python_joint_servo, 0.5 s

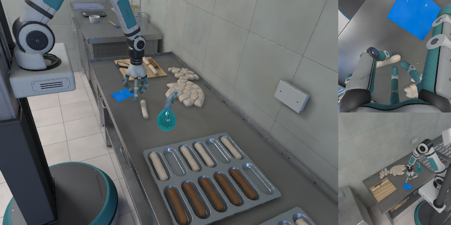R joints -10 31 126 -2 23 13, 461 67 839, 0 -2 -100, 100 -2 0, 32, tips 0 -24 146, 111 -36 131, 14 19 146, -14 20 146, -113 -37 129. Torso joints 700. Base. Camera 128 -948 1467, 38 72 -58, 91 -41 8
arm.servo_j([-0.173, 0.540, 2.208, -0.039, 0.397, 0.230])
arm.gripper.move(0.032)
arm.move_thumb(0.000, -0.024, 0.146)
arm.move_index(0.111, -0.036, 0.131)
arm.move_middle(0.014, 0.019, 0.146)
arm.move_ring(-0.014, 0.020, 0.146)
arm.move_little(-0.113, -0.037, 0.129)
torso.move(0.700)
base.move(0.000, 0.000, 0.000)

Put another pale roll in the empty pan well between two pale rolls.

arm.servo_j([-0.386, 0.736, 1.805, -0.013, 0.603, 0.408])
arm.move_thumb(0.000, -0.024, 0.147)
arm.move_index(0.114, -0.037, 0.128)
arm.move_middle(0.014, 0.020, 0.146)
arm.move_little(-0.112, -0.037, 0.129)
